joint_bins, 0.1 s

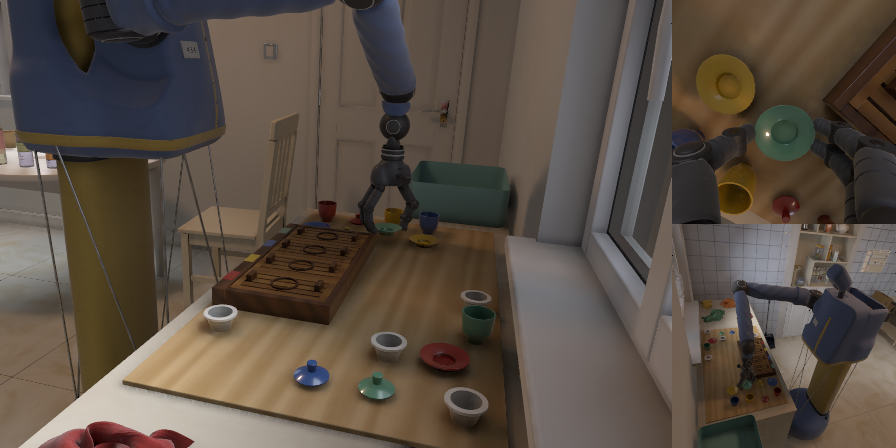R joints 99 16 -120 106 -61 0 -33, 675 7 56, 0 0 -100, -86 -51 0, 71, tips 0 -48 176, 15 46 178, -15 45 178. Torso joints 753. Base. Camera 761 -1348 475, -16 94 -30, 98 18 4

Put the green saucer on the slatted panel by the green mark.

131 133 128 137 127 127 127 93 128 128 128 128 128 128 128 128 128 129 128 128 128
